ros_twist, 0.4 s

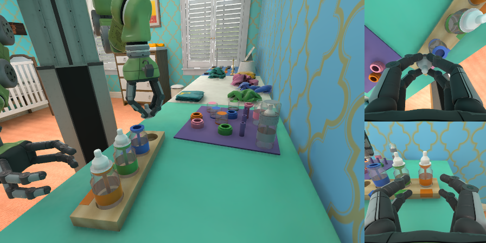R 551 19 96, 51 85 -14, 86 -52 0, 61, tips 18 -38 147, 18 38 147, -18 38 147, -18 -38 147. L 441 240 150, 0 1 -100, 5 -100 -1, 6, tips 19 9 146, 18 -12 146, -18 -11 146, -18 10 145. Base. Camera 925 160 322, -85 33 -40, 38 92 -5

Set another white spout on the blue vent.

right_twist: {linear: {x: 0.000, y: -0.001, z: 0.000}, angular: {x: 0.00, y: 0.00, z: 0.00}}
right_gripper: {position: 0.061}
right_thumb: {thumb_x: 0.000, thumb_y: 0.000, thumb_z: 0.000}
right_index: {index_x: 0.000, index_y: 0.000, index_z: 0.000}
right_middle: {middle_x: 0.000, middle_y: 0.000, middle_z: 0.000}
right_ring: {ring_x: 0.000, ring_y: 0.000, ring_z: 0.000}
left_twist: {linear: {x: 0.028, y: -0.073, z: 0.012}, angular: {x: -0.01, y: 0.01, z: -0.19}}
left_gripper: {position: 0.003}
left_thumb: {thumb_x: 0.000, thumb_y: 0.000, thumb_z: 0.000}
left_index: {index_x: 0.000, index_y: 0.003, index_z: -0.001}
left_middle: {middle_x: 0.000, middle_y: 0.000, middle_z: 0.000}
left_ring: {ring_x: 0.000, ring_y: 0.000, ring_z: 0.000}
cmd_vel: {linear: {x: 0.000, y: 0.000}, angular: {z: 0.000}}
